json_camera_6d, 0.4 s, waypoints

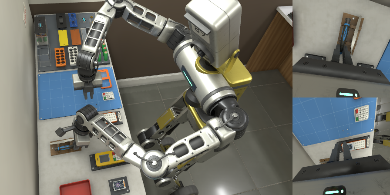R -244 -8 1113, -13 61 78, 96 -13 26, 13. L -283 191 1060, -37 62 69, -26 -78 56, 10. Base. Camera 1006, 12 -61 -78
{"right": {"position": [-0.244, -0.008, 1.113], "rotation": [-0.260, -0.782, 0.566, 0.957, -0.132, 0.257], "gripper": 0.013}, "left": {"position": [-0.283, 0.191, 1.060], "rotation": [-0.893, -0.023, -0.450, -0.263, -0.784, 0.563], "gripper": 0.010}, "base": [0.000, 0.000, 0.000]}

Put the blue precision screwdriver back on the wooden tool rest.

{"right": {"position": [-0.244, -0.008, 1.113], "rotation": [-0.259, -0.782, 0.567, 0.958, -0.132, 0.256], "gripper": 0.013}, "left": {"position": [-0.283, 0.193, 1.062], "rotation": [-0.892, -0.026, -0.451, -0.261, -0.785, 0.562], "gripper": 0.025}, "base": [0.000, 0.000, 0.000]}
